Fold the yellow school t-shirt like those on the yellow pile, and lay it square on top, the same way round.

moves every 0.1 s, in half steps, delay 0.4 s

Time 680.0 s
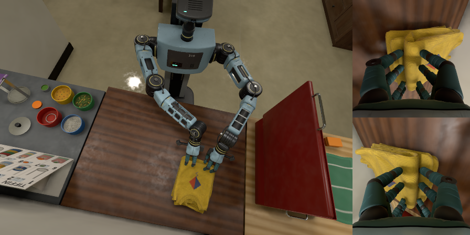C567 R545731282496584447522553582032t519476631i519524631m481524631r481476631e494682368 L570731275476584452478447418031t519524631i519476631m481476631r481525631e622684369

R496506501 L498506501
R498508501 L498508501
R498508500 L498510500
R498500501 L498500501i500498501
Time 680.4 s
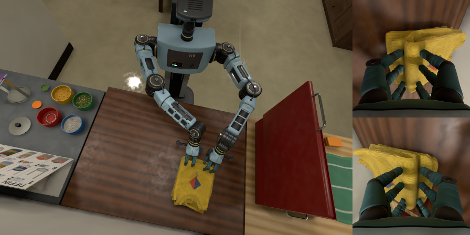C567 R545732282496584447522553582032t519476631i519524631m481524631r481476631e494682368 L570732275476584452478447418031t519524631i519476631m481476631r481525631e621685369

Ri500502501
R497496503 Li500496502
Ri500502501 Li500496501
Ri500502501
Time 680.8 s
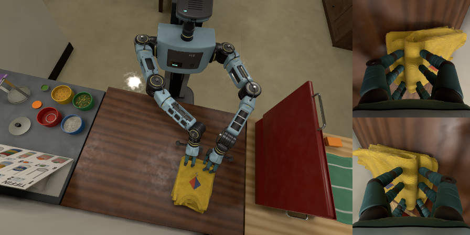C567 R545733282496584447522553582030t519476631i519523630m481524631r481476631e495682368 L570733275476584452478447418030t519524631i519478630m481476631r481525631e621685368

hold
Ri500503501 Li500496501
hold
Rt500501500i500500501m500499500r500501500 Lt500498500i500498501m500501500r500498500
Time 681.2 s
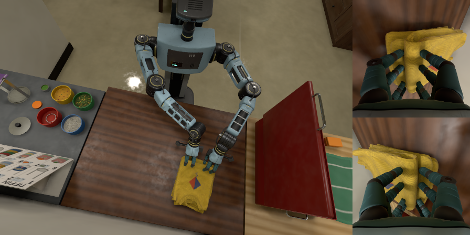C567 R545733282496584447522553582031t519476631i519523631m481524631r481476631e495682368 L570733275476584452477447418030t519524631i519477631m481476631r481525631e621685368

Rt500505500i500495500m500495500r500505500 Lt500494500i500504500m500505500r500494500
R500502502i500494500 Li500505500
Rt500505500i500494499m500495500r500505500 L498502501t500494500i500506500m500505500r500494500
R498502501t500505500i500494500m500495500r500505500 Lt500494500i500505500m500505500r500494500
R498502501t500505500i500494500m500495500r500505500 L498502501t500494500i500505500m500505500r500494500
Rt500505500i500495500m500495500r500505500 Lt500494500i500505500m500505500r500494500
R498502501t500505500i500494500m500495500r500505500 L498502500t500493500i500505500m500505500r500494500
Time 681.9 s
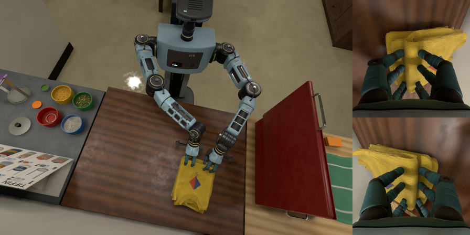C567 R545733282496584447522553582024t519480631i519520632m481521631r481480631e495682368 L570733275476584452477447418024t519520632i519480631m481479631r481520631e621685368

R498502501498500500500t500506500i500494500m500495500r500505500 Lt500493499i500505500m500505500r500494499
Rt500506500i500494500m500495500r500505500 L498502501t500493499i500506500m500505500r500493499
R498502501t500506499i500493499m500495500r500505500 Lt500493499i500506500m500506500r500494500
Rt500507499i500492499m500495500r500506500 L500502502t500498499i500502499m500506500r500494500
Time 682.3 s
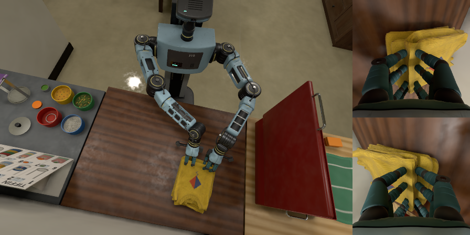C567 R545734282496584447522553582014t519484631i519514632m481515631r481485631e495683368 L570734275476584452478447418012t519514632i519485631m481485631r481514632e621686368

Rt500507499m500494499r500506499 Lm500507499r500493499
Rt500502499i500497498m500493499r500508499 Lm500508499r500491499
Ri500497498r500508499 Lt500495498i500505498m500505497r500494497
Rt500508497i500489496m500492497r500509496 Lt500490496i500514495m500514494r500485493
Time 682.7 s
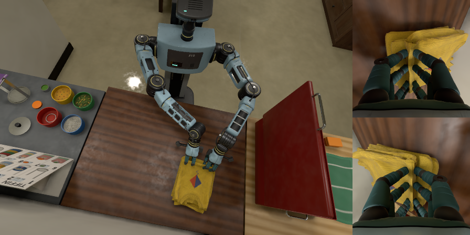C567 R545734282496584446522553582006t519489632i519511632m481511631r481489632e495683368 L570734275476584452478447418006t519510633i519488632m481488632r481509632e621686368

Rt500513495i500480492m500484492r500517491 Lt500484493i500521490m500522488r500477487
Rt500518491i500473486m500476486r500525485 L498500501t500482491i500525487m500526485r500474484
Rt500519491i500473485m500475486r500526485
Rm500476486 Lm500525486
Rt500518491
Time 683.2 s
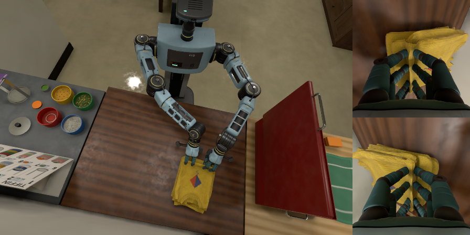C567 R545734281496584446522553582003t519490632i519510632m481510633r481490633e495683368 L570734275476584452478447418004t519509632i519488631m481490632r481508633e621686368

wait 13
R497500505 L499498504
R498498508 L499496506498500501500
R498494510 L500494508
R500494510498500500500 L500492508
R499494512 L502492511
R499496514 L501494513498500500500
R499498514 L501498513
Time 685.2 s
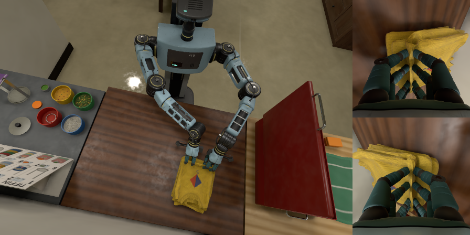C567 R545734282496584446522554581002t519491632i519509632m481509632r481491633e495683368 L570734275476584452478447418003t519509632i519489631m481490632r481508632e621686368

R501500515498500501500 L501500513498500501500
R501500513 L501500513498500501500
R501500513 L501500513
R501500515498500500500 L501500513498500500500
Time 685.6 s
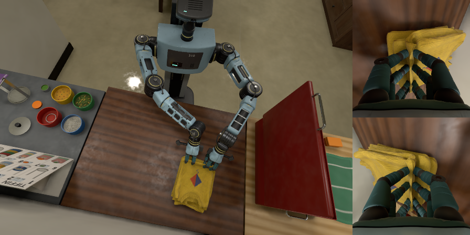C567 R545733283496583445522554581002t519491632i519509632m481508632r481491633e493682367 L570733276475584451478446419003t519509632i519489631m481490632r481508632e623685369

R501500515498500500500 L501500513498500500500
R501500515 L501500515
R499500512 L501500513498500501500
R499500512498500500500 L501500513r500474485
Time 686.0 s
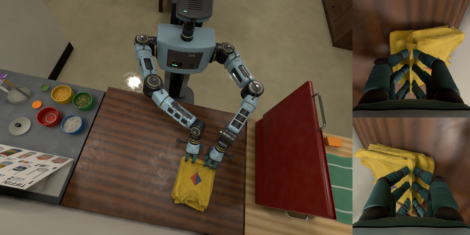C567 R546733284496583444522555580002t519491632i519509632m481508632r481491633e491681367 L571733278475583450478444420003t519509632i519489631m481490632r481508632e625685371

R499500512 L501500513
R500500510 L500500510498500500500
hold
hold
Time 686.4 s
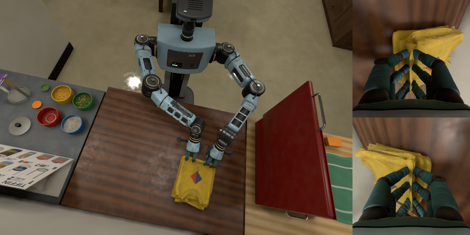C567 R546734286496582443522556580002t519491632i519509632m481508632r481491633e490681367 L571733279475582449478444420003t519509632i519489631m481490632r481508632e627686372

hold
hold
hold
R499498504m500477487r500525486 L499498504i500523488r500475485
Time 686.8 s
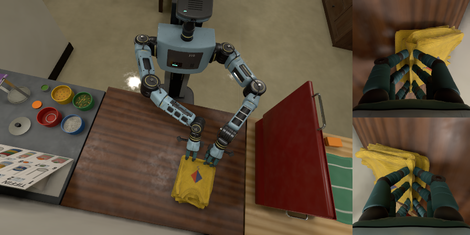C567 R546734287496582443522557579002t519491632i519509632m481508632r481491633e488681366 L572733280475581448479443421003t519509632i519489631m481490632r481508632e629686373

R499496504t500508495i500485491m500487492r500514491 L499496504t500493495i500513493m500514492r500486491
R499496506500500502500t500490499i500507498m500508499r500493498 L499494504t500510499i500494499m500493498r500508498
R499494506t500478500i500523499m500523500r500479499 L499494504t500522500i500479500m500478499r500523499
R499494506t500477500i500526500m500526500r500476500 L499494504t500524500i500476501m500475500r500525499
Ri500520500m500519500r500481500 L499494504t500516500m500481500
R499494504t500494499i500509499m500508499r500491499 L499494504t500506500i500492500m500492500r500509500
R499494504t500499500i500502500m500502500r500498500 L499494506r500503500
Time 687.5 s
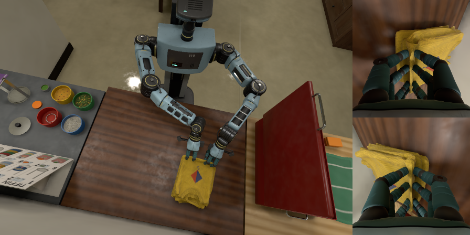C567 R546733288495582443522557579009t519486631i519511631m481511631r481488631e489681366 L572733281475582448479443421010t519514631i519487630m481488630r481511631e629686373

R499494506 L499494506t500499500
R499494506 L499494506
R499494506498500500500 L499494504
L499494504
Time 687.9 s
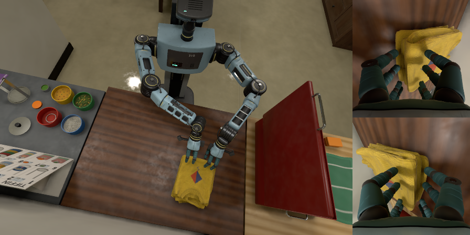C567 R547733288495582443521557579051t519466631i519533631m481533631r481467631e489680366 L572733281475582448479443421050t519534631i519467631m481467631r481533631e629685373

R499494504 L499494504
R497494503 L499494504
R497494505 L499494506
R499492506 L499492506
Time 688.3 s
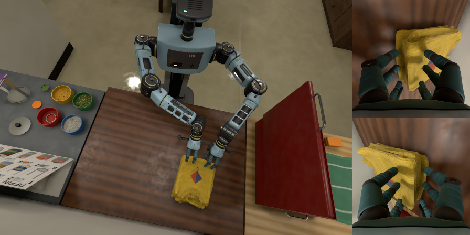C567 R547732289495582442521557579050t519467631i519533631m481533631r481467631e488680366 L572732281475581448479443421050t519533631i519467631m481467631r481534631e630685373

R499484506502500500500 L499484506502500499500
R500474508504500499500 L500474508505500497500
R500468508506500499500 L500466508507500497500
R500464510507500497500 L500462510507500497500
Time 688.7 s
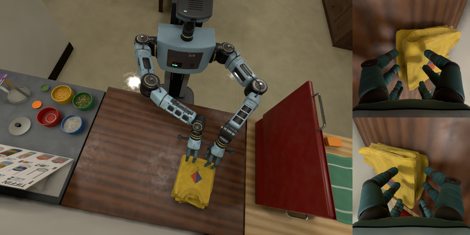C567 R547731289495581442521557579050t519467631i519533631m481533631r481467631e488679366 L572731282475581448479443421050t519533631i519467631m481467631r481534631e630685373

R500462510507500497500 L500462510509500498500
R500462510509500498500 L500462510
R500462510509500498500 L500462508507500497500
R500462510509500498500 L500462508507500497500
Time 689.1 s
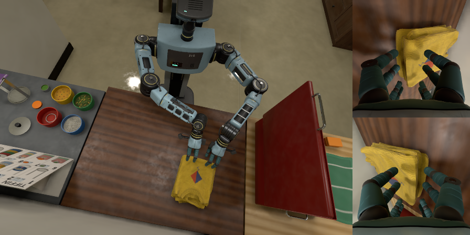C567 R547728290495583444522556580050t519467631i519533631m481533631r481467631e488678366 L573727283476583450478445419050t519533631i519467631m481467631r481534631e630683373

R500454510509500498500 L500452508509500498500
R500442510509500496500 L500442510511500498500
R500434510511500496500 L500434510513500497500
R502432511511500496500 L500432510513500497500
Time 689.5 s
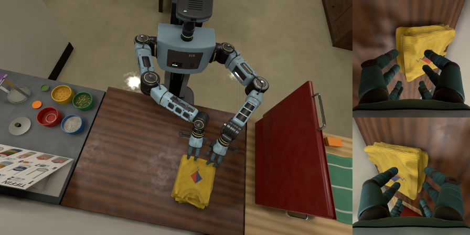C567 R547722291496585448522551583050t519467631i519533631m481533631r481467631e488675367 L573722284477585453477448417050t519533631i519467631m481467631r481534631e629681373

R500432510511500496500 L500430510513500497500
R500432510511500496500 L500430510511500496500
R499430512511500496500 L499430512511500496500
R501434513511500498500 L499434512511500496500
